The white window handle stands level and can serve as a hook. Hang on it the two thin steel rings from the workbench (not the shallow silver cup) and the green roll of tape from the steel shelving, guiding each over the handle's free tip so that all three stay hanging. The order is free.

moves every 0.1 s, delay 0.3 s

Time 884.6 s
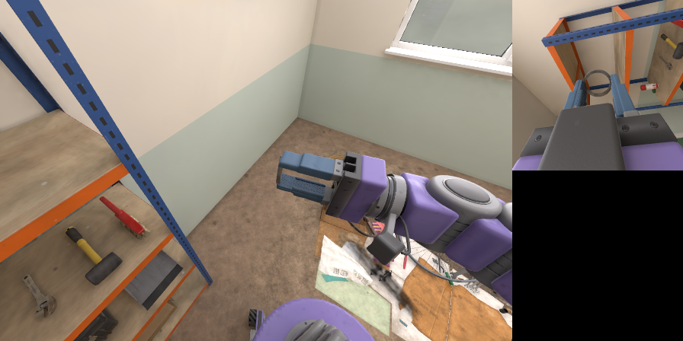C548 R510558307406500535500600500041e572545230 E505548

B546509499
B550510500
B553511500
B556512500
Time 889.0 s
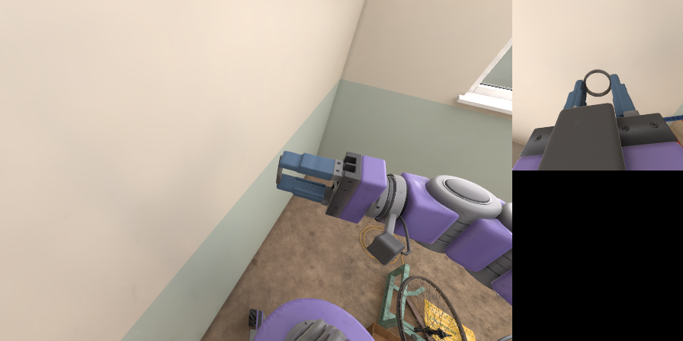C548 R510558307406500535500600500041e573545228 E505548

B523493496
B527492496
B530491495
B533490494
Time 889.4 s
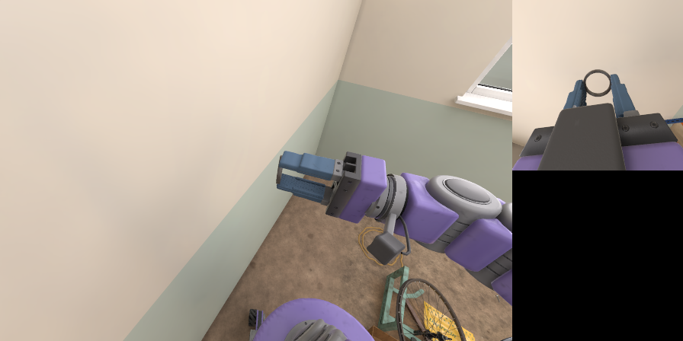C548 R510558307406500535500600500041e573545229 E505548

B536489493
B538489493
B541488493
B544487492
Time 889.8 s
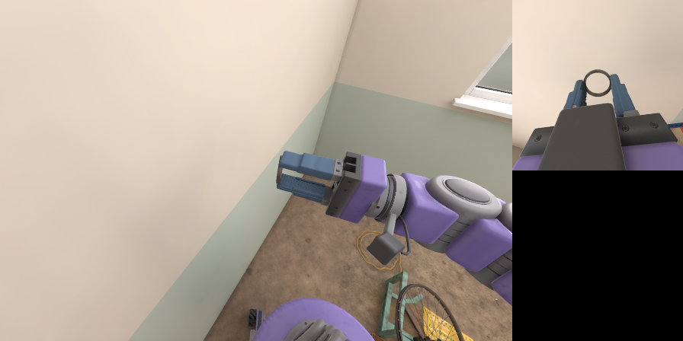C548 R510558307406500535500600500041e573545229 E505548

B546486492
B549485491
B552484491
B554483491
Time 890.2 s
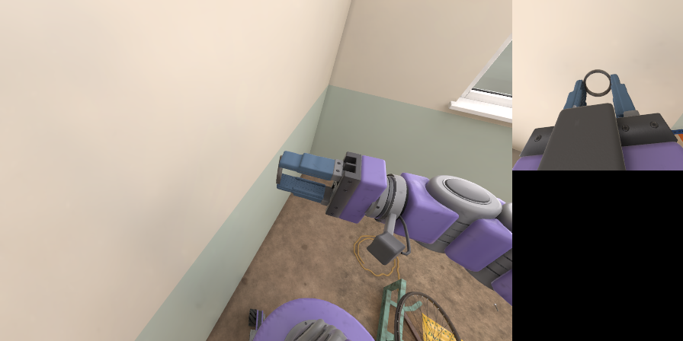C548 R510558307406500535500600500041e573545228 E505548

B556483490
B558482489
B561481489
B563481489
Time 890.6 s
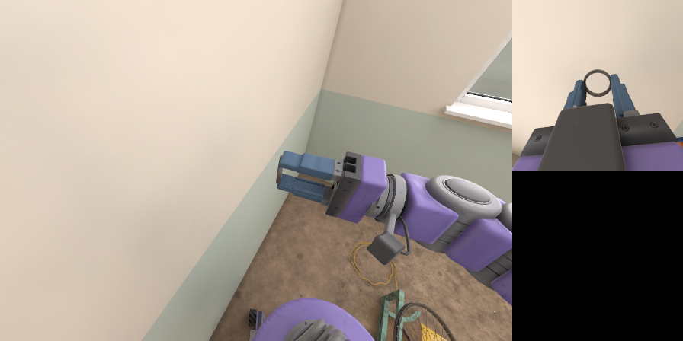C548 R510558307406500535500600500041e574545230 E505548

B563481489
B566480488
B568479488
B569479488
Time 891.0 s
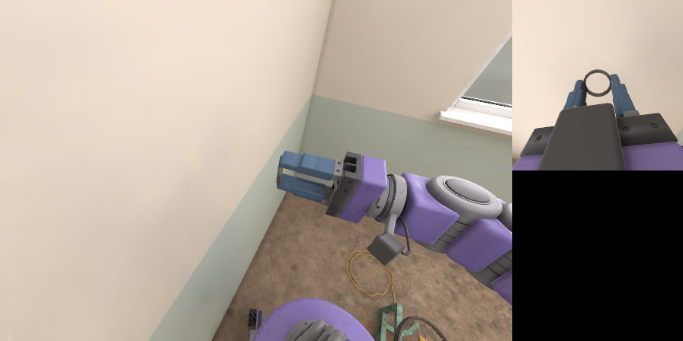C548 R510558307406500535500600500041e574545231 E505548

B568479488
B570478487
B571478487
B573478487
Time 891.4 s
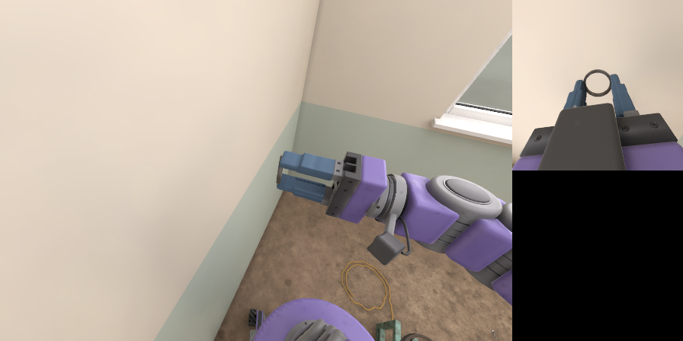C548 R510558307406500535500600500041e573545227 E505548

B573478487
B573477487
B573477487
B573477487
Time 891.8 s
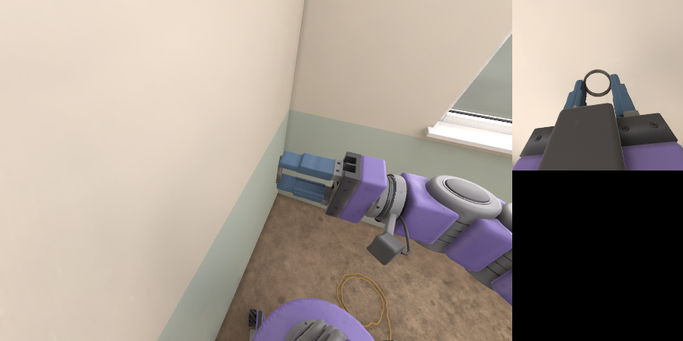C548 R510558307406500535500600500041e573545227 E505548

B574477487
B573478487
B573478487
B572478487
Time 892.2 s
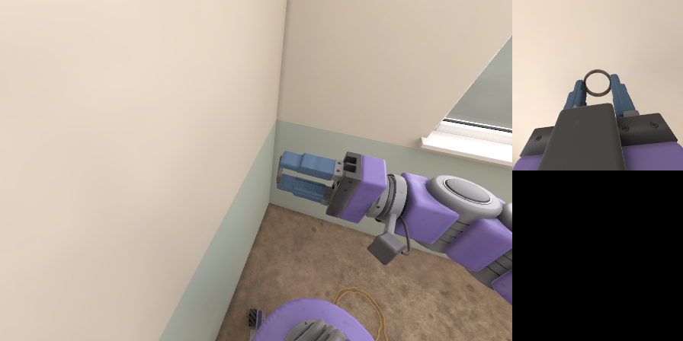C548 R510558307406500535500600500041e573545228 E505548

B571478487
B570478488
B570478488
B568479488
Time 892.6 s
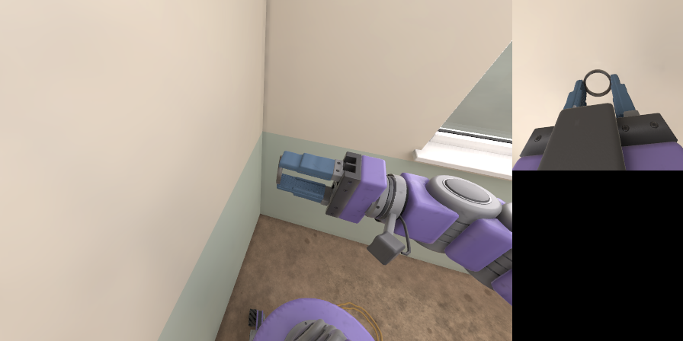C548 R510558307406500535500600500041e574545231 E505548

B566480488
B566480488
B564480488
B562481489
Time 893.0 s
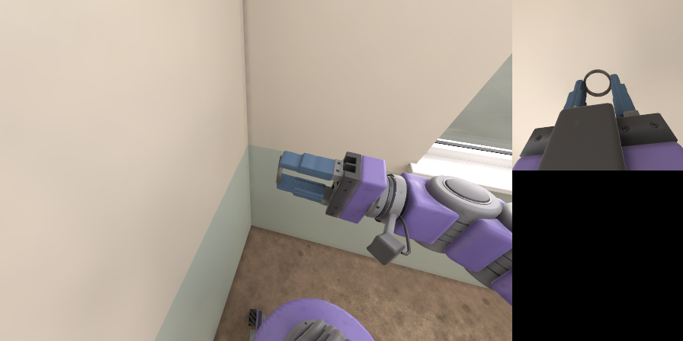C548 R510558307406500535500600500041e574545231 E505548

B561482489
B559482490
B557482490
B555483490
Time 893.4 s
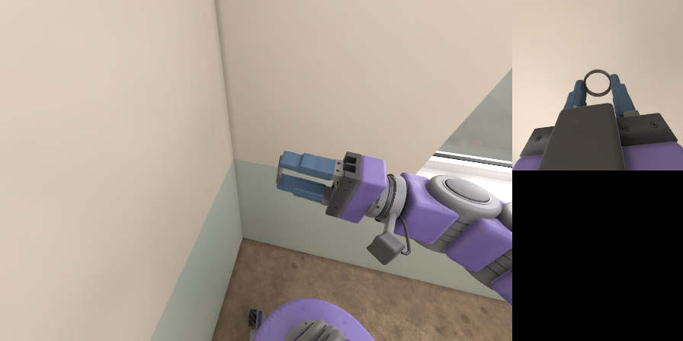C548 R510558307406500535500600500041e573545230 E505548

B552484491
B550485491
B547486491
B545487492
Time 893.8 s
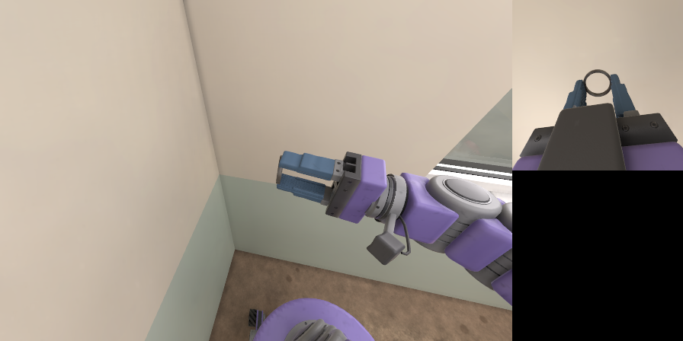C548 R510558307406500535500600500041e572545227 E505548

B542487493
B539488493
B536489494
B533490494
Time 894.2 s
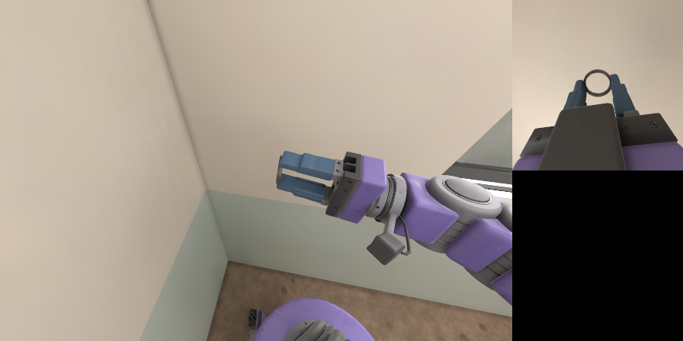C548 R510558307406500535500600500041e572545227 E505548

B530491495
B527492495
B524493496
B520494496
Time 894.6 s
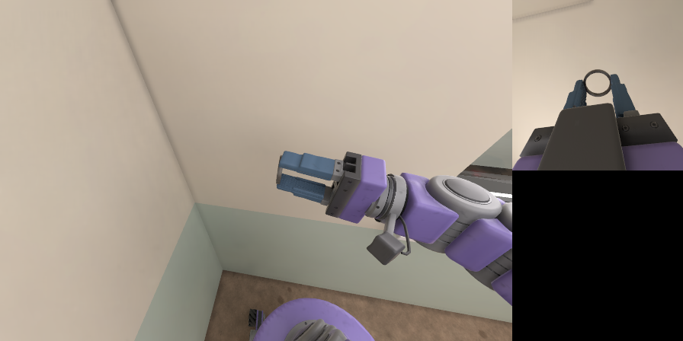C548 R510558307406500535500600500041e572545227 E505548

B517495497
B514496498
B510497498
B507498498
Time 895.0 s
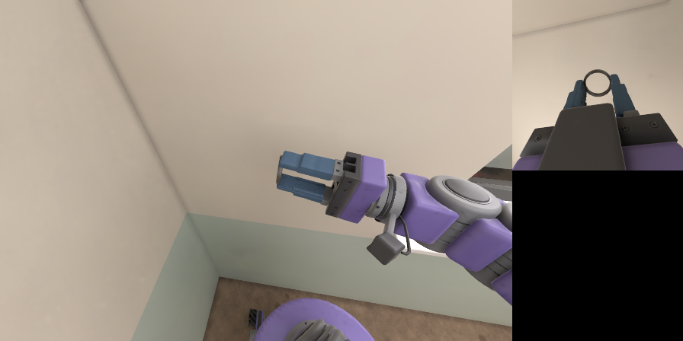C548 R510558307406500535500600500041e572545228 E505548

hold
B501498500
B501493500
B501486500
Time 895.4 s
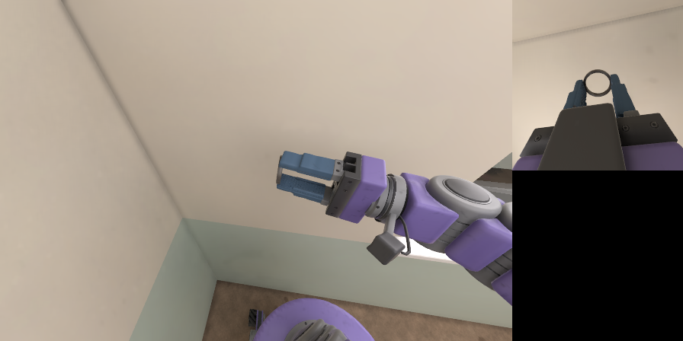C548 R510558307406500535500600500041e572545228 E505548

B501478501
B502470501
B502464501
B502458500
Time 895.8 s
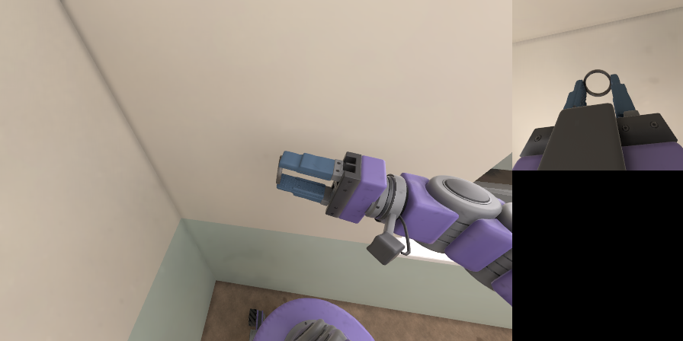C548 R511558307406501535501600500041e577545227 E505548

B503453500
B504448501
B504442501
B504438501
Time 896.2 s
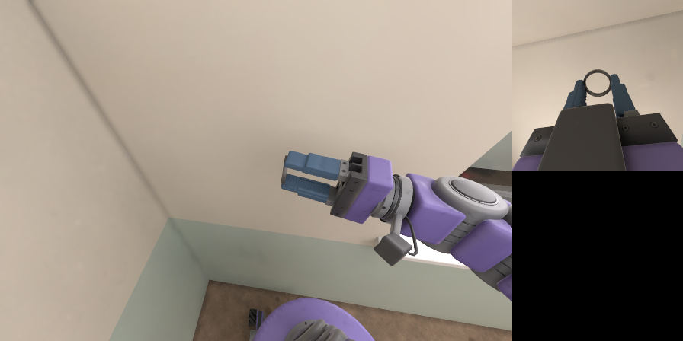C548 R512558307406500535500600500041e578545227 E505548

B505434501
B505432501
B505429501
B505429501
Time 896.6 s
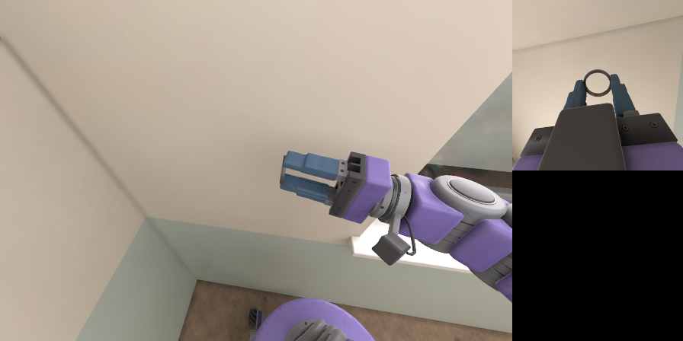C548 R512558307406500535500600500041e578545227 E505548

B505428501
B504429501
B504429501
B505431501
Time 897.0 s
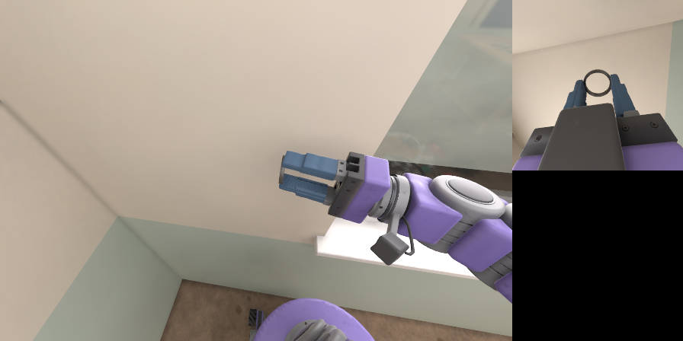C548 R511558307406500535500600500041e577545227 E505548

B505434502
B504439501
B504442501
B504447501
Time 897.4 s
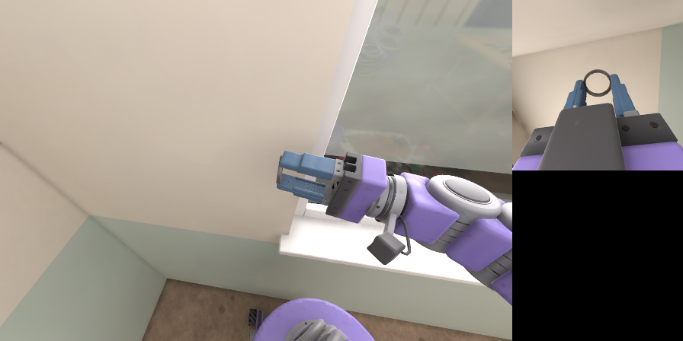C548 R510558307406500535500600500041e575545228 E505548

B503452501
B502458500
B502465500
B502472501
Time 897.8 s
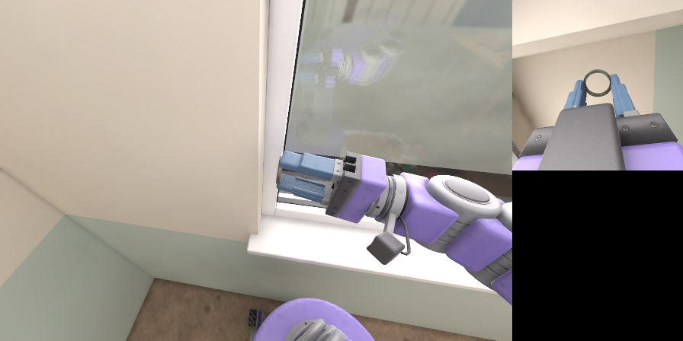C548 R510558307406500535500600500041e571546228 E505548

B502478501
B501486500
B501493500
hold
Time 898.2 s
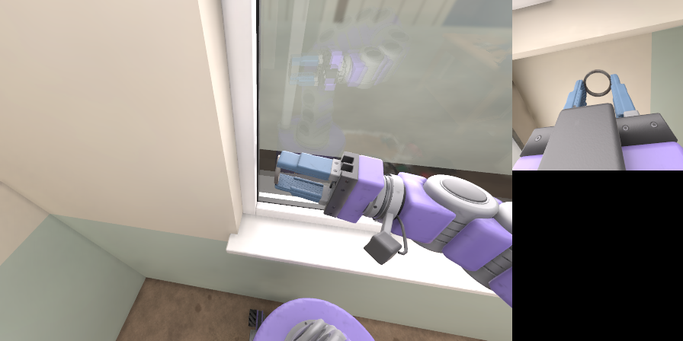C548 R509558307406500535500600500041e571546228 E505548

hold
hold
hold
hold
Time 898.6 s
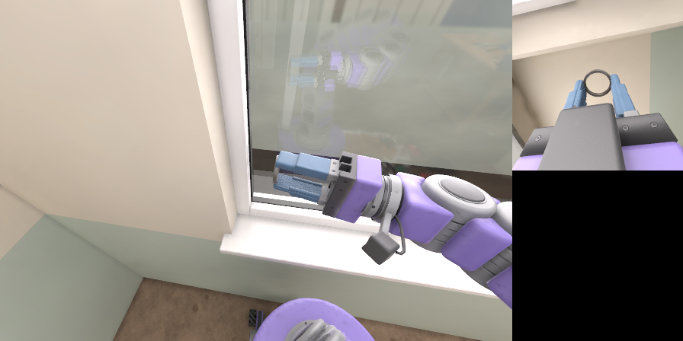C548 R509558307406500535500600500041e570545228 E505548

R501499500 B500499500
B500492499
B499480496
B498466494
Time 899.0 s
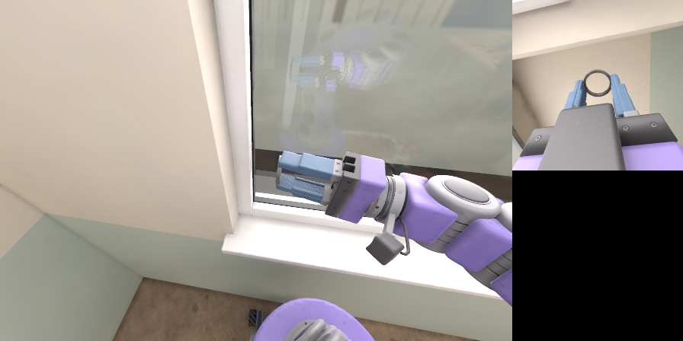C548 R510558307406500535500600500041e572545228 E505548

B498454492
B498446491
B497441490
B497438489
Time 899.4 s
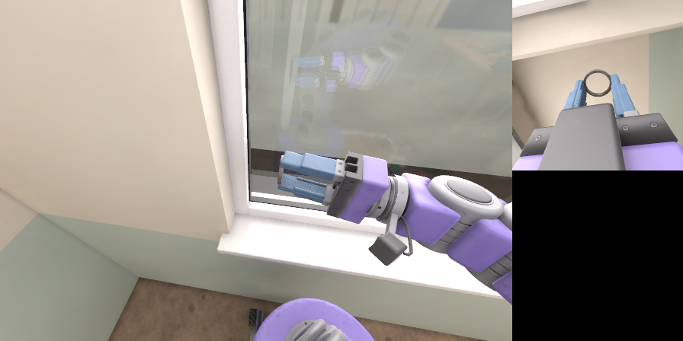C548 R512558307406501535501600500041e581545226 E505548

B497438489
B497441490
B498446491
B498454492
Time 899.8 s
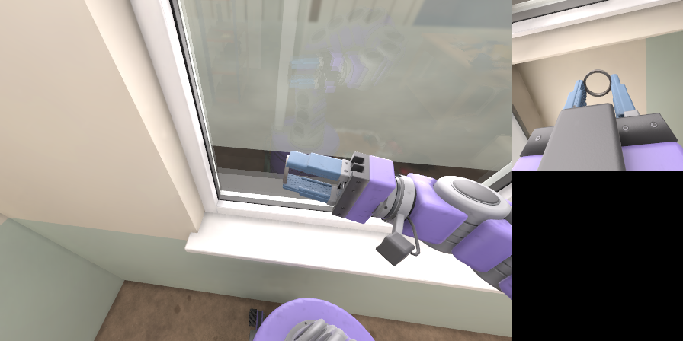C548 R512558307406500535500600500041e577545227 E505548

B498465494
B499476496
B500488498
B500494499
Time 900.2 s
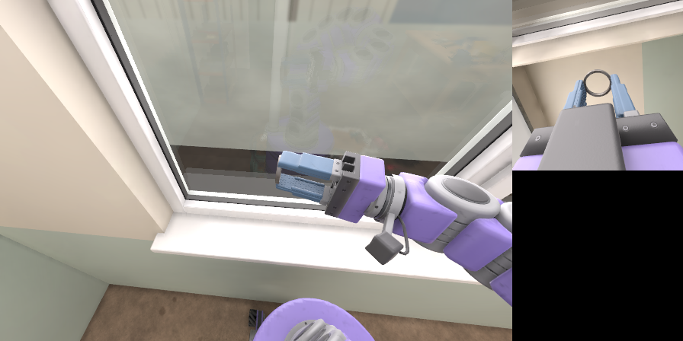C548 R509558307406500535500600500041e571546227 E505548

B500490500
B500480500
B500470501
B500461501
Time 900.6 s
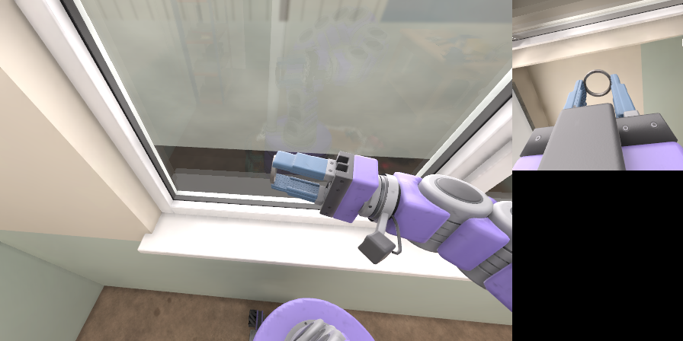C548 R507558307406501535501600500041e570546228 E505548

B500453500
B500447500
B500443501
B500439501
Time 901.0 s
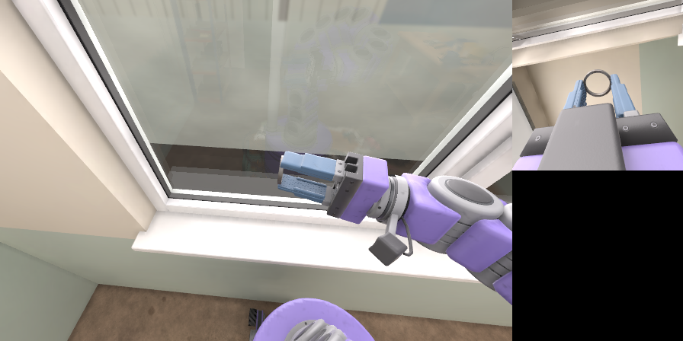C548 R512558307406501535501600500041e580545227 E505548

R498499499 B500435501
B500433501
B500431501
B500430501
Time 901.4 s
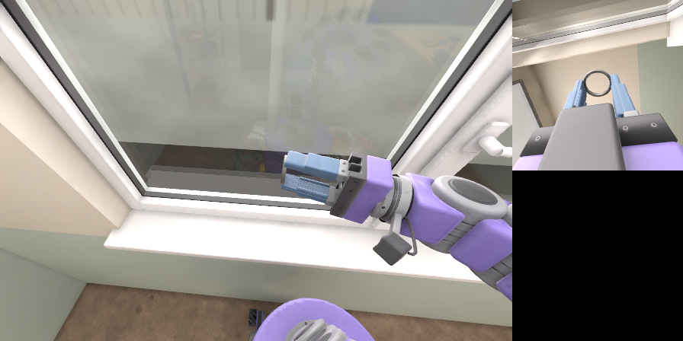C548 R512558307406500535500600500041e575545227 E505548

B500431501
B500434501
B500437501
B500443500
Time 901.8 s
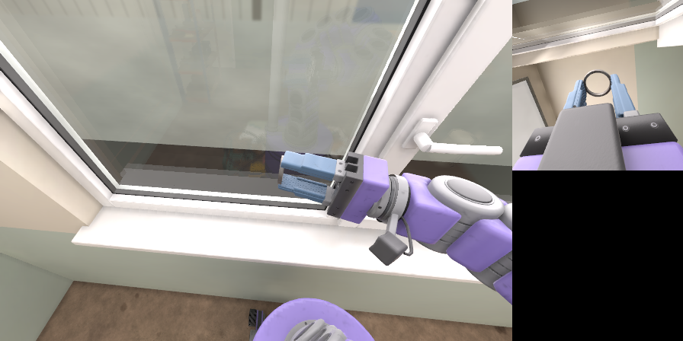C548 R511558307406500535500600500041e577545227 E505548

B500448500
B500455501
B500462501
B500471500
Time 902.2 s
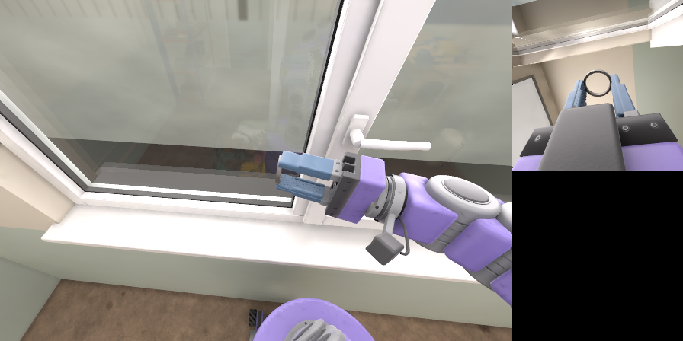C548 R510558307406500535500600500041e573546227 E505548

B500479500
B500489500
hold
hold
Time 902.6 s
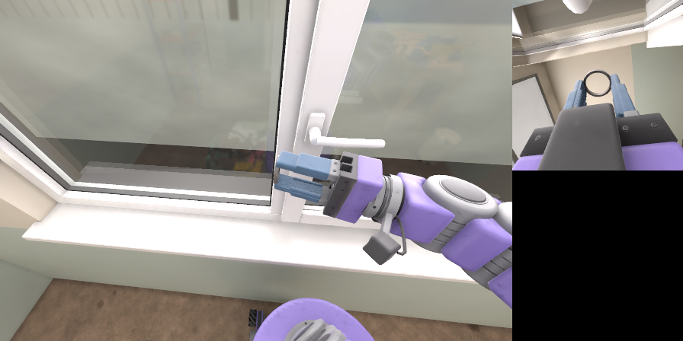C548 R509558307406500535500600500041e569546228 E505548

hold
hold
hold
R514499499
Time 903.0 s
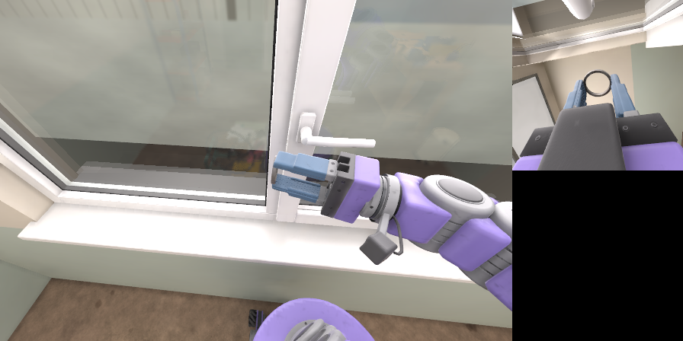C548 R508558307406501535501600500041e570545228 E505548

R525499499
R536499501500499500500
R542500501
R545500501500499500500
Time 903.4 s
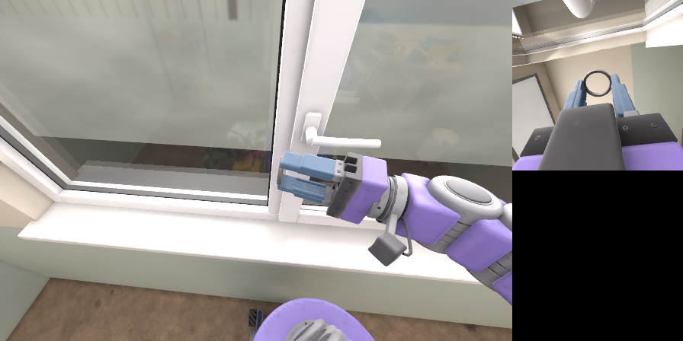C548 R512558306406500535500600500041e573545227 E505548

R546499499500498500500
R545499500
R545499501e530509507
R544499500500499500500e530511506
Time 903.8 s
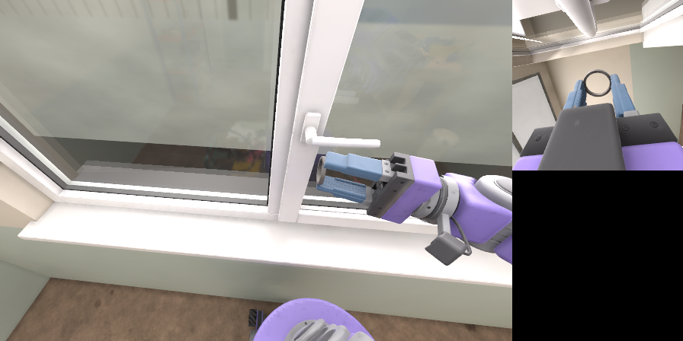C548 R532558307406500534500600500041e584545230 E505548

R545499501e528506511
R543500505501498500500e528507516
R539500511501498500500e529510521
R527499517500498500500e522507524
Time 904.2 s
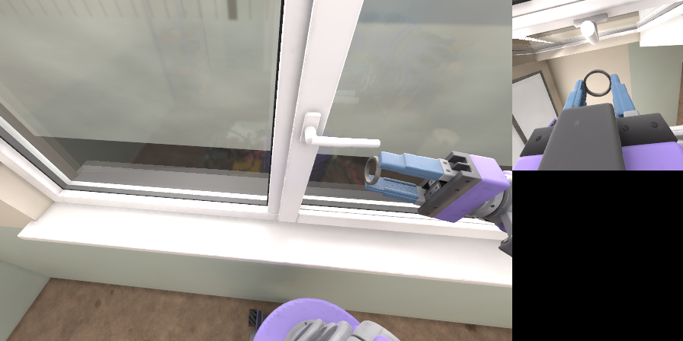C548 R552558307405500533500600500041e596548233 E505548

R515498522500498500500e516506527
R508498523500498500500e515515526
R506499523500498501500e514520524
R504498522e509521525
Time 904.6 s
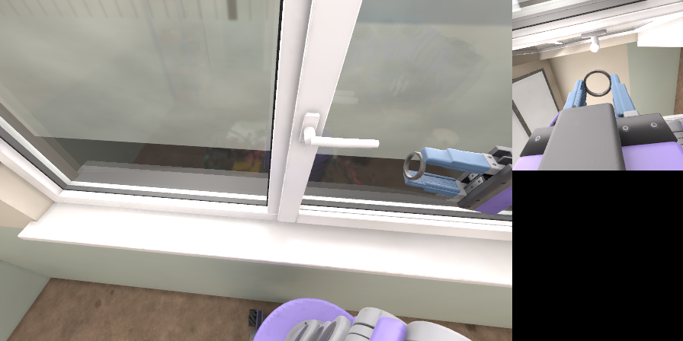C548 R567558312405501530501600500041e605551243 E505548

R501499516e506517518
R498499507e502509509
Re499502502
R497498498
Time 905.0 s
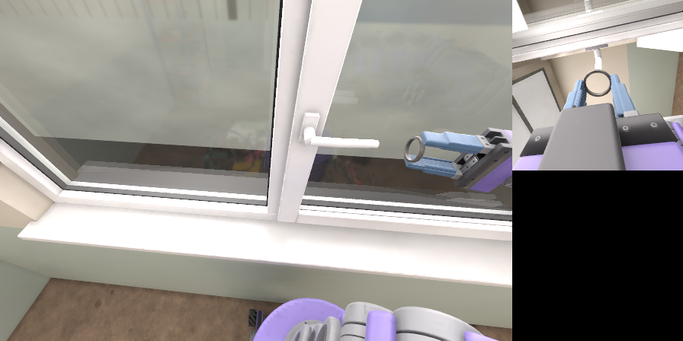C548 R570558321404500527500600499041e610559252 E505548

hold
R494498498501499500500e499494500
R488499499e496490500
R483500500e494490498
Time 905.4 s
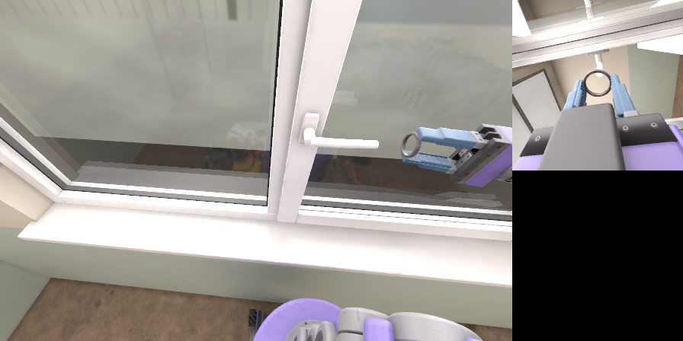C548 R570559322404500528500600500041e610560252 E505548

R478499500e492490498
R476499500500500499500e490488498
R475499500e489487499
R476500500e490490499
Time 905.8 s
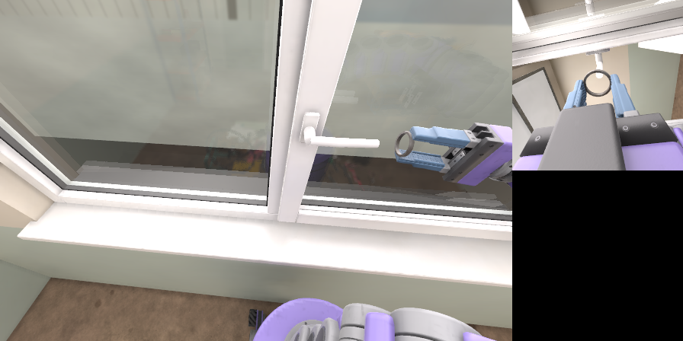C548 R565559323404499526499600500041e607555251 E505548

R476500501e491495498
R475499500e491497498
R475499500e491498498
R475501500e492500498
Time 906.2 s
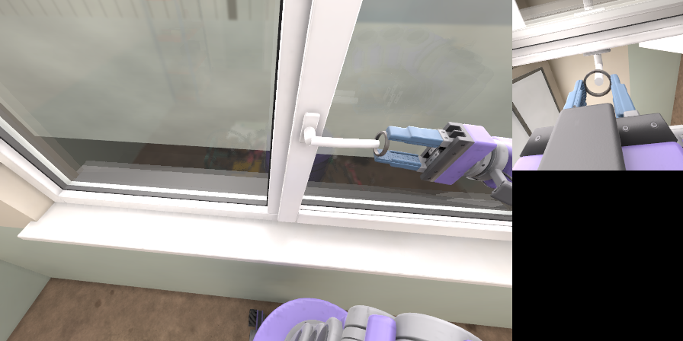C548 R555559323403500526500600500041e603551251 E505548

R476503501e492498500
R480505501e491494502
R484505500e492494502
R491503499e495496501
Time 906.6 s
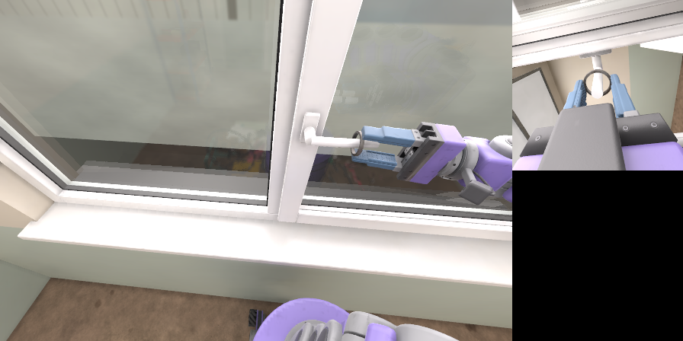C548 R544559324403500526500600501041e599551250 E505548

R495500499
hold
hold
hold
